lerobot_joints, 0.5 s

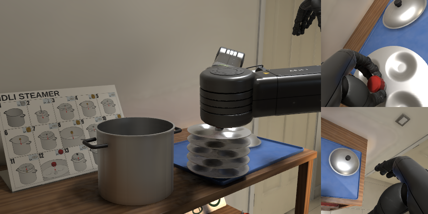R joints 116 4 -61 81 72 -115 70, 433 41 460, 0 0 -100, 100 0 0, 96, tips 15 -12 123, 21 106 124, 4 106 125, -13 107 122, -28 104 102. L joints 62 80 -53 117 73 -65 26, 441 354 174, 1 0 -100, -98 20 -1, 22, tips 18 -28 124, 24 -66 125, 6 -66 125, -10 -42 56, -22 -42 51. Torso joints 315. Base. Camera -410 842 403, 93 -32 -18, -33 -95 0
{"right_j1.pos": 115.9, "right_j2.pos": 4.1, "right_j3.pos": -61.1, "right_j4.pos": 81.2, "right_j5.pos": 71.8, "right_j6.pos": -114.9, "right_j7.pos": 69.8, "right_grip.pos": 100, "right_thumb_x.pos": 14.9, "right_thumb_y.pos": -12.0, "right_thumb_z.pos": 123.1, "right_index_x.pos": 21.1, "right_index_y.pos": 105.6, "right_index_z.pos": 124.2, "right_middle_x.pos": 3.9, "right_middle_y.pos": 106.3, "right_middle_z.pos": 125.3, "right_ring_x.pos": -12.5, "right_ring_y.pos": 106.7, "right_ring_z.pos": 121.6, "right_little_x.pos": -28.2, "right_little_y.pos": 104.4, "right_little_z.pos": 102.2, "left_j1.pos": 62.3, "left_j2.pos": 80.2, "left_j3.pos": -53.4, "left_j4.pos": 117.0, "left_j5.pos": 73.5, "left_j6.pos": -65.0, "left_j7.pos": 25.8, "left_grip.pos": 23, "left_thumb_x.pos": 18.3, "left_thumb_y.pos": -28.2, "left_thumb_z.pos": 123.8, "left_index_x.pos": 24.4, "left_index_y.pos": -65.7, "left_index_z.pos": 125.1, "left_middle_x.pos": 5.7, "left_middle_y.pos": -65.6, "left_middle_z.pos": 124.5, "left_ring_x.pos": -10.0, "left_ring_y.pos": -41.5, "left_ring_z.pos": 56.3, "left_little_x.pos": -21.8, "left_little_y.pos": -41.7, "left_little_z.pos": 51.0, "t1.pos": 315.1, "forward.pos": 0.0, "left.pos": 0.0, "turn_left.pos": 0.0}

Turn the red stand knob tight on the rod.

{"right_j1.pos": 115.9, "right_j2.pos": 4.2, "right_j3.pos": -61.0, "right_j4.pos": 81.1, "right_j5.pos": 71.8, "right_j6.pos": -114.9, "right_j7.pos": 69.7, "right_grip.pos": 100, "right_thumb_x.pos": 14.9, "right_thumb_y.pos": -12.0, "right_thumb_z.pos": 123.1, "right_index_x.pos": 21.1, "right_index_y.pos": 105.6, "right_index_z.pos": 124.3, "right_middle_x.pos": 3.9, "right_middle_y.pos": 106.3, "right_middle_z.pos": 125.3, "right_ring_x.pos": -12.6, "right_ring_y.pos": 106.7, "right_ring_z.pos": 121.6, "right_little_x.pos": -28.2, "right_little_y.pos": 104.3, "right_little_z.pos": 102.2, "left_j1.pos": 61.9, "left_j2.pos": 80.3, "left_j3.pos": -53.0, "left_j4.pos": 115.9, "left_j5.pos": 76.2, "left_j6.pos": -63.6, "left_j7.pos": 21.0, "left_grip.pos": 7, "left_thumb_x.pos": 19.3, "left_thumb_y.pos": -62.2, "left_thumb_z.pos": 108.8, "left_index_x.pos": 21.5, "left_index_y.pos": -48.0, "left_index_z.pos": 119.3, "left_middle_x.pos": 5.5, "left_middle_y.pos": -49.6, "left_middle_z.pos": 118.0, "left_ring_x.pos": -10.0, "left_ring_y.pos": -43.4, "left_ring_z.pos": 55.4, "left_little_x.pos": -21.4, "left_little_y.pos": -41.7, "left_little_z.pos": 50.8, "t1.pos": 314.8, "forward.pos": 0.0, "left.pos": -0.1, "turn_left.pos": 0.0}
